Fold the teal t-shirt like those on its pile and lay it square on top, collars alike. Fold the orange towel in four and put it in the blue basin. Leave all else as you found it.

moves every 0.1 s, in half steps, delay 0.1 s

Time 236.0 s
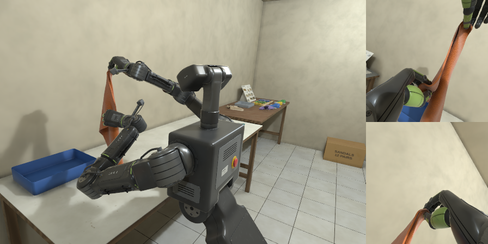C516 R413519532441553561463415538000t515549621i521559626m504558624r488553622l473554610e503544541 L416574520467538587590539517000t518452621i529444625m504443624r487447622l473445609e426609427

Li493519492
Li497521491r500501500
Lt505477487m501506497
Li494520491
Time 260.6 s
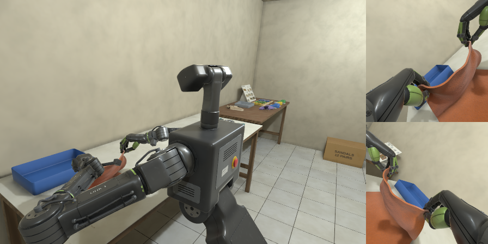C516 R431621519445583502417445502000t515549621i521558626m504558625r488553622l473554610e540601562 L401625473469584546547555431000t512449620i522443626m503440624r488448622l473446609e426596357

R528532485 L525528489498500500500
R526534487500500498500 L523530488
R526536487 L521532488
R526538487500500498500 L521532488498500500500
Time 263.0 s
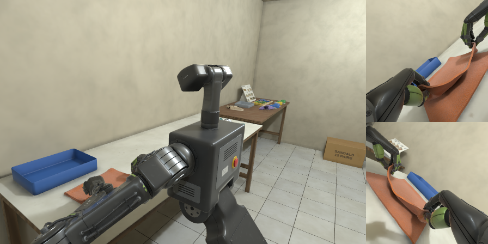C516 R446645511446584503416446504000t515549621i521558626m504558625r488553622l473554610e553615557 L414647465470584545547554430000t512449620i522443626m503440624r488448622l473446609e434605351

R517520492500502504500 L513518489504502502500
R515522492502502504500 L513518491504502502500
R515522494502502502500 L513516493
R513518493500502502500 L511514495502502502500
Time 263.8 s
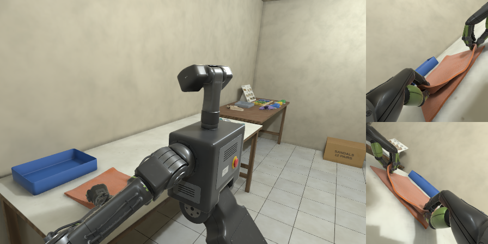C516 R451653508443582504418443506000t515549621i521558626m504558625r488553622l473554610e559622553 L418653462469582548544557431000t512449620i522443626m503440624r488448622l473446609e438608348

hold
L502498500
R500500500
R500498500t503514493i499485495m500494498r500501500l500502500 Lt505487493i498515494m501507498r500499500l500499500
Rt501497500i499495498m500499500r500505500l500505500 L502496500t504504501i499504498m501502500r500494500l500494500
R502496500t501486503i500501499m500502500r500508500l499508500 L502494498t503516504i499497499m501500501r500492500l499492500
R502496500t501483503i499504499m500505500r500508500l500505499 Lt503520504i499494499m502498501r500492500l499491500
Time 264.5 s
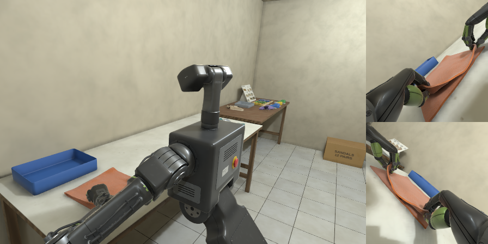C516 R451653509443582504418443506000t514544622i521559625m504558625r488557622l472559610e559622553 L418653462469582548544557431000t512452620i522443626m503440625r488444621l472441609e438607348

R500494500t501482503i500506500m500506500r500507500l500506500 L500496498t504523504i498492499m502496500r500493500l500493500
Ri500506500m500506500r500506500l500507500 L502496500t504519502i499492500m501496500r500495500l501495500
R502496500i500505500m500505500r500505500l500507500 L502494500t501508501i499491500m501494500r500494500l501495500
R502496500t500498500 Lt499501500i499492500m501495500
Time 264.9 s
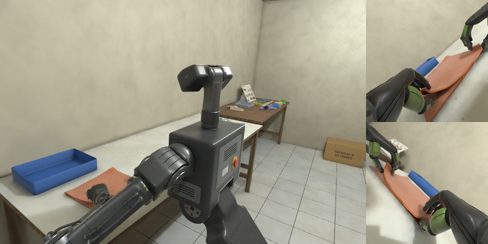C516 R451652509443582504418443506022t515528624i521565625m504565625r487565622l472567609e559622553 L418652462469582548544557431026t516476625i521435625m504434626r487436621l473433609e438607348

Lt499497500
Li499496501
Lt500494499i500498500m500502499r500502500l500502500
Lt500490498i500503500m500504499
Lt500498499i500499500m500501499r500501500l500501500
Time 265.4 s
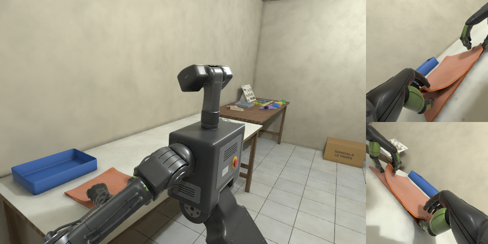C516 R451652509443582504418443506024t515528624i521567625m504567625r487567622l472569609e559621553 L418652462469582548544557431027t515472624i521430625m504429626r487434621l473432609e438607348

Lt500495499i500502500m500502499
Lt500506501i500500501m500502500r500498500l500498500
Lt500501500i500500501m500501500r500501500l500501500
R502498500r500501500l500501500 L502498498t500506501i500501501m500502501r500498500l500498500
R506498501500500498500 L503496494m500502500
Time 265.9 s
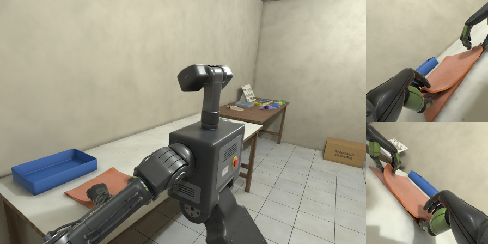C516 R451652509443582504418443506024t515528624i521567625m504567625r487567622l472569609e559621553 L418652462469582548544557431022t515469624i521432625m504431625r487434621l473432609e438607348

R510498501t500498500i500502500m500502500r500502500l500502500 L505496489498502498500t500505501i500499500m500501500r500497500l500497500
R514496502500498496500 L508498481496504498500r500498500l500498500
R518496500499498494500t500496500i500503500m500503500r500503500l500503500 L511496475494504497500t500504500i500496500m500498500r500497500l500497500
R522496502499496492500r500502500l500502500 L511496471492504495500m500498499
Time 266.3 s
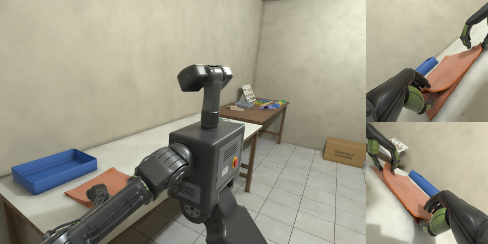C516 R453652509444583504417444506026t515527624i521568625m504568625r487568622l472570609e560620554 L419652459471583547544556429026t515474624i521433625m504432626r487432621l473430609e438604346

R524494505499494488500t500497500i500502500m500502500r500502500l500502500 L514494467491506493500i500496500m500498499r500498500l500498500
R526490505500494486500 L516492466489506493500t500501500
R524488505500492486500t500498500i500502500m500502500r500502500l500502500 L514490467487506494500t500502500i499496500m501498500r500498500l500498500
R518486504500490486500 L507488473487508494500m501498500
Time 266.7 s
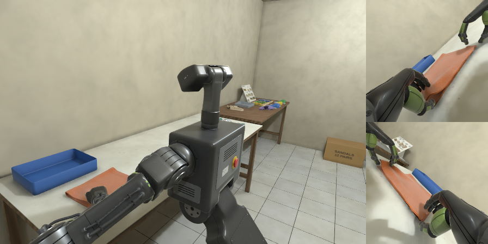C516 R458651509451587502413451503032t515523624i521570625m504571625r487571622l472573609e562615557 L422651452476587542543549424033t515476624i521429626m504429625r487429622l473428609e439596341

R510482503500490486500t500497500i500503500m500503500r500503500l500503500 L502486482487510493500t500503500i499496500m501496500r500497500l500497500
R502478502502488484500 L495482489487512493500
R496474502502484484500t500496500i500503500m500503500r500503500l500504500 L491478493485514494500t500504500i500496499m500496500r500496500l500496500
R494470503502484484500e474448521 L490472495485514494500
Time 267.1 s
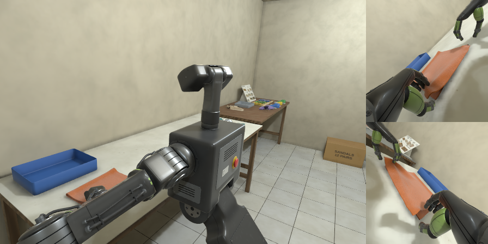C516 R460647510463593498407463493038t515520624i521573625m504574625r487574622l472576609e559604562 L422648447484593534538537416040t515479624i521424626m504425625r487426622l472424609e440586338

R493466505502486484500t500496500i500503500m500503500r500504500l500504500 L492466499485514494500t500504500i499497499m500496500r500496500l500496500
R493460507502486484500r500503500 L490462501485514494500i499498500r500498500
R491458505502484486500t500497500i500503500m500503500r500503500l500503500 L490460503487514493500t500503500i499498500m501496500r500497500l500497500
R489458505502486486500r500502500 L491462505489514495500
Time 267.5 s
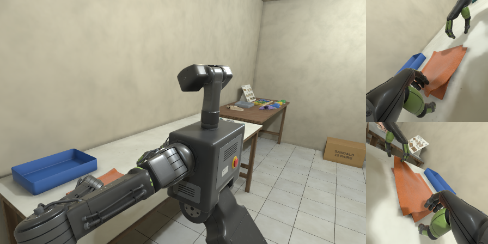C516 R459641511473596496405473483044t515517624i521576625m504576625r487577622l472580609e555596565 L420642447490596525531527409047t515483624i521420625m504421625r487422622l472421609e439584339

R489462507501490488500t500498500i500502500m500502500r500502500 L493466507489512495500t500502500i500499500r500498500l500498500
R491470505501492492500 L493472505492508495500
R494480503501494494500 L496480504494506497500i500501500
L500488502i499502500
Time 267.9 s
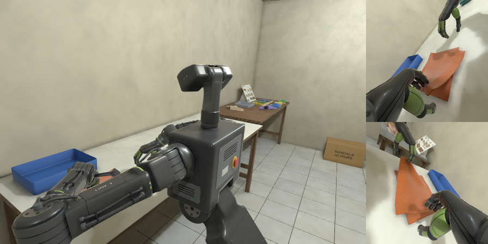C516 R457634512482598496405481475049t515515624i521578625m504579625r487580622l472581609e550588566 L418635448495598518524519405052t515485624i521418625m504419625r487420622l472418609e436583341

R502496500 Li499503501m500500501
hold
Li499504500
Li499504500m500501500
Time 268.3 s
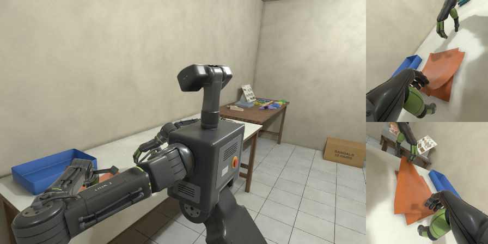C516 R457632512483599496405483473049t515514624i521579625m504579625r487580622l472581609e549587567 L417634448496598517523517404051t515485624i521419626m504420626r487420622l472418609e435583342

hold
hold
Li500503499m500499500
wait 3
Lm501498500
Li499501500
Li499500500
Lm500498500
R502498498500498500500
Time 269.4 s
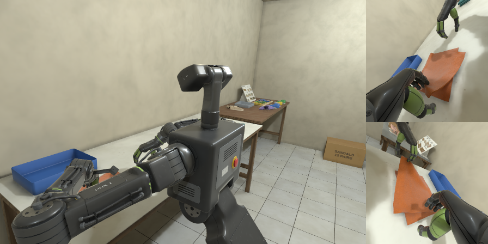C516 R457632512483599496405483474049t515514624i521579625m504579625r487580622l472581609e549587567 L417634448496598517523517404050t515485624i521421625m504420625r487420622l472418609e435583342

R501498494500494500500
R499500490502488498500 L502500500
R500502486504484496500
R500504484504480496500 L502502502
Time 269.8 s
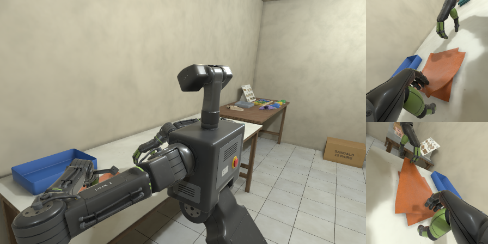C516 R456633511485599496407484467049t515514624i521579625m504579625r487580622l472581609e548587567 L417634448496598517523517404050t515485624i521421625m504420625r487420622l472418609e435583342

R498508482504478496500 L500504502
R496514477504476496500 L500504502i500501501
R496518477506476497500 L502504502m501500500
R498518478506476497500 L502506504
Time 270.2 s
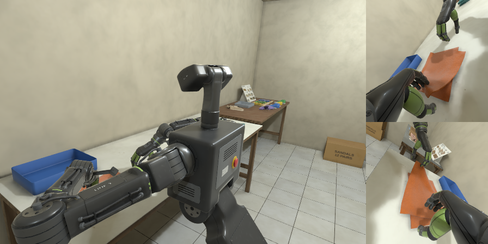C516 R456636506489599498415489449049t515514624i521579625m504579625r487580622l472581609e542587566 L417635449496598517523517404050t515485624i521421626m504420625r487420622l472418609e435584343

R498520478504476496500e470498495 L502506504i500501500
R497522475504474496500 L502506502
R494522477506474497500 L502506502
R496528477506476497500 L502508504
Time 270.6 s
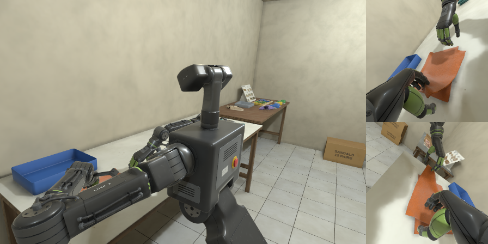C516 R455641502491600499424493435049t515514624i521579625m504579625r487580622l472581609e537587565 L417637449496598517523517404050t515485624i521421626m504420625r487420622l472418609e434585343

R497532475504478498500t500501500r500499500 L502510504i499500499
R496534477502480500500 L502510504m500501500
R498534480502484500500 L502508504
R500528484502486500500 L502506504
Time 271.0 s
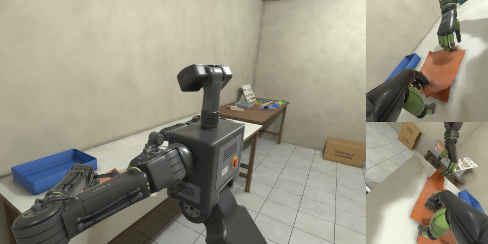C516 R453648497493600501436496424049t515515624i521579625m504579625r487579622l472581609e530590563 L417640450496598517523517404049t515485624i521421625m504421625r487420622l472418609e434586344

R499520488502490502500 L502504502
R501512494500494500500 Li500499500
R500504498500498500500
hold
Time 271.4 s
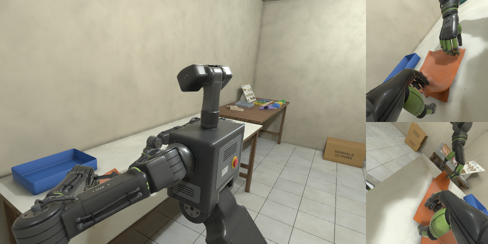C516 R453652494493600501441497419048t515515624i521579625m504579625r487579622l472581609e527593561 L417641451496598517523517404049t515485624i521421625m504421625r487420622l472418609e433587345

hold
R504498500
R504506500
R502514500 Li500499500
R502516500
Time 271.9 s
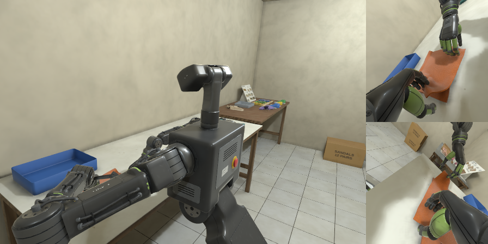C516 R453653494492600501441497420048t515515624i521579625m504579625r487579622l472581609e527594561 L417641451496598517523517404049t515485624i521421625m504421625r487420622l472418609e433587345

R502514500 Li499498500
R502510500
Lm499500500
Ri500500501m500500501 Li500499501
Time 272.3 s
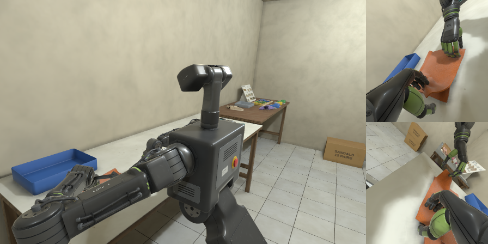C516 R453655494492600501441496420048t515515624i521578625m504578624r487579622l472581609e527595561 L417641451496598517523517404050t515485624i521421625m504420625r487420622l472418609e433587345

hold
Lm501501500
Ri500501500m500501501
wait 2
Rt500502500i500499500m500500501r500494500l500493500 Li500500499
Rt501509499i500495499m500498500
Rt500503500i500498500m500500501
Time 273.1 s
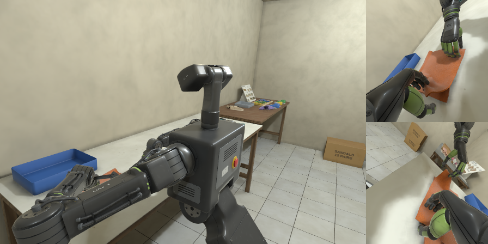C516 R453655494491600501441496420047t515516624i521578625m504578625r487578622l472580609e527595561 L417641451496598517523517404050t515485624i521421626m504420625r487420622l472418609e433587345

Rt500509499i500495500m500497500r500497500l500498500
Rt501515497i500491499m500495499r500497500l500498500
Rt502523494i500486498m500492499
Rt502525492i499484496m501490498r500496500l500496500
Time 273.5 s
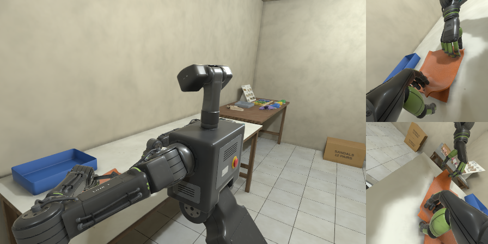C516 R453655494491600501441496420028t516530622i521571625m504574624r487571622l472574609e527595561 L417641451496598517523517404050t515485624i521421625m504421625r487420622l472418609e433587345

Rt501516495m501491499r500495500l500495500
Ri500492498m500493499r500494500l500494500
Rt500502500i500494499m500495500r500495500l501495500
Rt500504499i500492499m500495500r500496500l501496500
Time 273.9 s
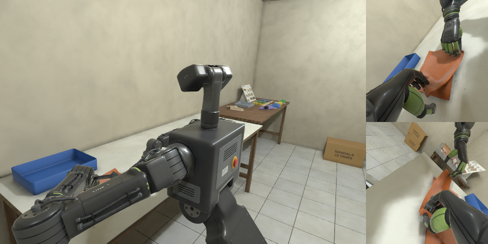C516 R453656494492600501441496420004t517545618i520562623m504566623r487566622l472569609e527595561 L417641451496598517523517404050t515485624i521421625m504421625r487420622l472418609e433587345

Rt500504499r500496500l500496500
Rt501510496i500489497m500495500l500497500
Rr500497500l500497500 Li499500501
Rt501515493i500486495m500494499r500497500
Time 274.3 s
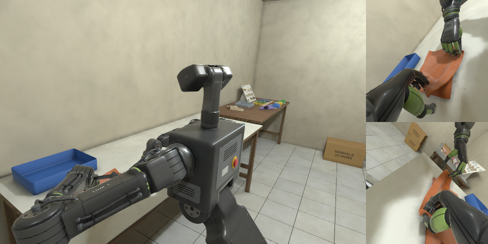C516 R453656494492600501441496420002t517544619i521561624m504562623r487562622l472563609e527595561 L417641451496598517523517404050t515485624i521421625m504421625r487420622l472418609e433587345

Rt501517493i499485495m500494499r500497500l500497500
hold
Rt501518492i499483495m500495499r500497500l500497500
Rt502518491i500482494m500495498 Li500500499m501500499
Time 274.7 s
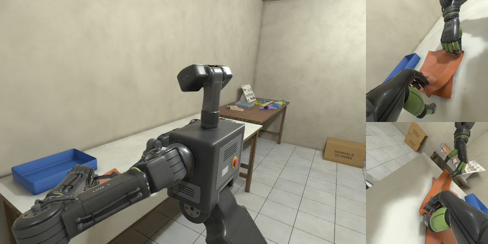C516 R453655494492600501441496420000t517545620i520561625m504558623r487559622l472560609e527595561 L417641451496598517523517404050t515485624i521421626m504421626r487420622l472418609e433587345

Rt502519490i500481493m500494498r500497500l500498500
Rt502520490r500497499l500498500
Rm501494498
Ri498481493l500498500
Rt501520490r500499500
Rm500494498 Lm500501500
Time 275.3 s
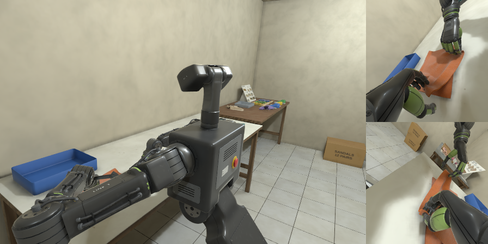C516 R453655494492600501441496420000t517545620i521561625m505557623r487555621l472556609e527595561 L417641451496598517523517404050t515485624i521420625m504420625r487420622l472418609e433587345

Rt502521490i500480493r500499500
Rt502521489i500480492
R504502504t502522489i500479492m500494498r500499500l500499500 Lm500500501
R504500504500502498500m500493498r500498500
R502494504500504500500 Li499500501
R501486506498506500500t502523488m501493497l500499500
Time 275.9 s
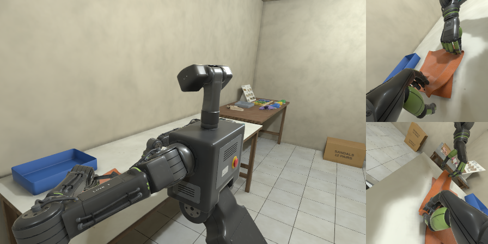C516 R453655494492600501440496420000t517545621i521561626m504556624r487553621l472555609e527594561 L417641451496598517523517404050t515485624i521421625m504421625r487420622l472418609e433587345

R501478506496506500500i499478492m501493497r500499500l500499500e504484504
R499472506496506500500 Lm501501500
R499470506496508500500l500499500
R500472504496508500500t502524488i499478491m500492497r500499500 Li500501499
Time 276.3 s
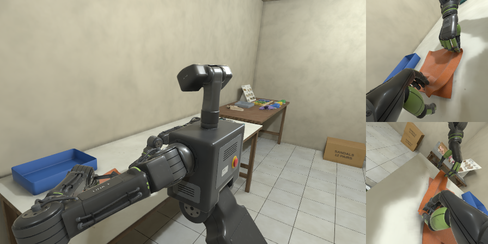C516 R452651495493600499437495423000t517545621i521560626m504555624r487552622l472554609e528592562 L417640451496598517523517404050t515485624i521420626m504421626r487420622l472418609e433587345

R500478504498506500500l500499500
R500484504498504500500t502525487 Lm501500499
R502488502i499477491m501492496r500499500l500499500
hold
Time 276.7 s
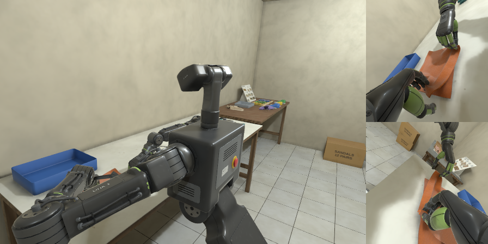C516 R452647496493600497433493426000t517545622i521560627m504555625r487551622l472553609e529590562 L417641451496598517523517404049t515485624i521421625m504421626r487420622l472418609e433587345

Rt502525487
Ri491483493m500491496r500499500l501499500
Li499500500m500499500
R502498500r500499500
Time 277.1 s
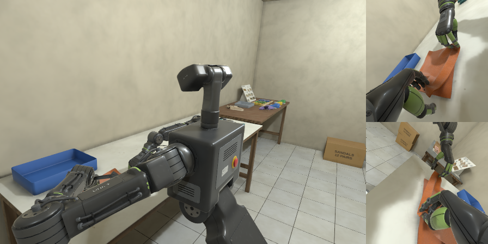C516 R452646496493600497433493426000t517546622i529554625m504555625r487550622l472552609e529590563 L417641451496598517523517404049t515485624i521421625m504421625r487420622l472418609e433587345

Rt503525487i492482492r500499500l500499500
hold
R500492502500502502500 L504496502
R500486504500504502500i496480491m502490495 L504492502
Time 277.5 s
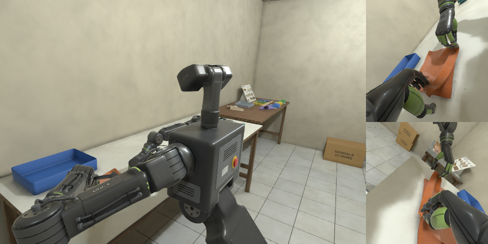C516 R452646496493600497433493426000t513547622i524556626m502556625r487550622l473551609e529590563 L417641451496598517523517404050t515485624i521421625m504421625r487420622l472418609e433587345

R497476506498506502500 L504488502502498500500
R493468509496506502500 L504484502i500500501
R491460513496508502500 L504480502
R488456515496510504500 L504478502502498502500
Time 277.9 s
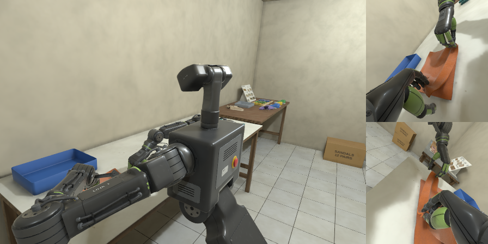C516 R451642498492600496431491429000t513547622i523557626m502556625r487550622l473551609e530588563 L417639451496598518524518405050t515485624i521420625m504420625r487420622l472418609e433586345

R486454515496510504500 L504476502
R486456515496510504500 L504476502502498500500
R484456516496512504500 L502474504i500501499
R484458516494512503500 L500474504502498500500m500501500
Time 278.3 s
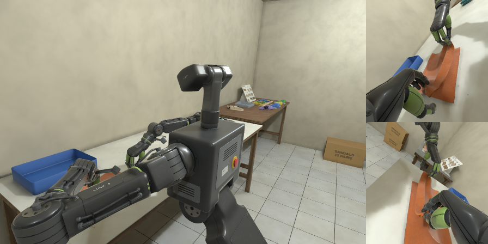C516 R447631501489599493425487435000t513547622i523557626m502556625r487550622l473551609e532584564 L417633452495598519525520405050t515485624i521420626m504420625r487420622l472418609e433585344

R484460516494510503500 L500474502
R482460518496510504500 L500474502502498502500i499501500
R480460520496510504500e500482502 L498472504502498502500
R480460518495510506500e500478502 L493472505502498500500
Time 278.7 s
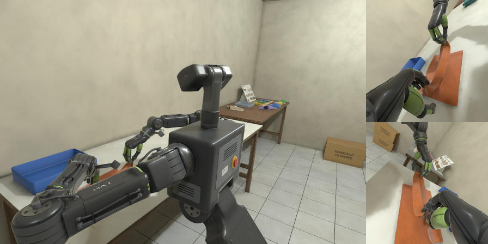C516 R443624504486599490421483441000t513547622i523557626m503556626r487550622l473551609e532583564 L417629452494598520526521406049t515485624i521421625m504421625r487420622l472418609e433584344

R480460518497510506500e498484500 L489468509504496500500e493490505
R478460520497510506500 L485466510
R476458519497510508500 L478464514504496502500m500499500
R474462519497510506500 L474466517
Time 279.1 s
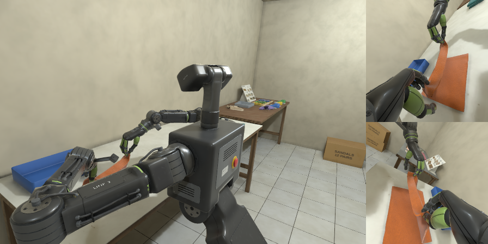C516 R437615508482598489417479448000t513547622i523557626m503556626r487550622l473551609e531579564 L414622454493597522528523407049t515485624i521421625m504421625r487420622l472418609e432583345

R472462519497510506500 L470466517504496500500
R472464521497510508500 L470468519504496500500
R472470521497510508500 L470472519504496502500
R472474521495510506500 L468474519504498502500
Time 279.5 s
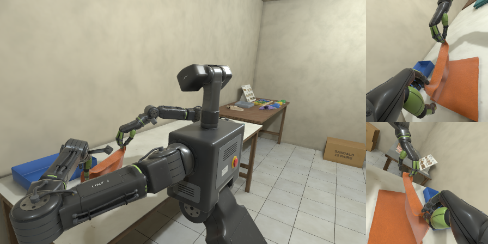C516 R430608513476596488415474455000t513547622i523557626m503556626r487549622l473551609e529577564 L407616458493597524531525408050t515485624i521421625m504421625r487420622l472418609e429583349

R470478521497510506500 L468480517504496502500
R468484521497510508500 L470488519m501499501
R467488523497510508500 L470492519504496502500i500501500
R467490523497508506500e483496494 L470492519504496502500
